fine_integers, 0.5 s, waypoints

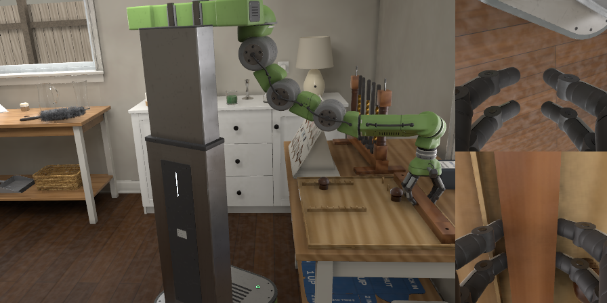R 200 -740 794, 0 0 -100, -48 88 0, 41, tips 19 -29 146, 18 28 146, -18 28 146, -18 -28 147. L 74 287 459, -36 -2 -93, -88 -33 34, 20, tips 18 18 146, 18 -18 146, -18 -18 146, -18 18 146. Base. Camera -1163 -929 1402, 77 55 -31, 56 -82 -5
19958,-73961,79436,7756,-30437,-16,4074,1855,-2853,14639,1842,2821,14633,-1842,2831,14637,-1842,-2841,14667,7428,28676,45931,23569,-16689,-4195,2038,1843,1824,14634,1842,-1815,14637,-1842,-1842,14648,-1842,1836,14648,0,0,0

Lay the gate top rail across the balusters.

20032,-74032,80257,7752,-30438,-13,2464,1856,307,13252,1842,-1408,12513,-1842,-1425,12459,-1842,1517,12484,7419,28683,45933,23555,-16684,-4188,2037,1843,1837,14637,1842,-1841,14645,-1842,-1868,14656,-1842,1863,14657,12,12,0
